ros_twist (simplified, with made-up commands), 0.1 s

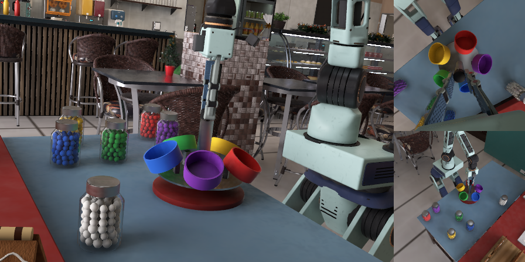R 403 -49 208, 0 0 -100, 34 94 0, 31. Base. Camera 941 788 383, -51 -83 -23, -86 50 11

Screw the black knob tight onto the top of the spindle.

twist: {linear: {x: 0.007, y: 0.007, z: 0.000}, angular: {x: 0.00, y: -0.01, z: -1.85}}
gripper: {position: 0.000}
cmd_vel: {linear: {x: 0.000, y: 0.000}, angular: {z: 0.00}}
